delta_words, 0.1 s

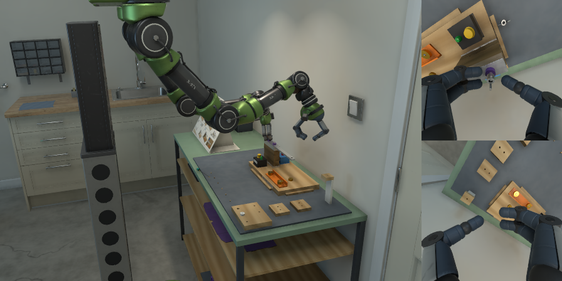R 378 501 1373, -4 100 3, -87 -5 49, 24, tips 0 -21 129, 12 20 130, -12 20 131. L 279 622 1742, 20 98 0, 25 -6 97, 29, tips 0 24 129, 12 -23 130, -12 -22 131. Base. Camera 778, -1 34 94, 100 3 0

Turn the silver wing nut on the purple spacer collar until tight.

R right 0 open 1t500500500i500500500m500501500 L up 2 near 2 tipleft 3 open 1t500501500i500500500m500499500 B500500500
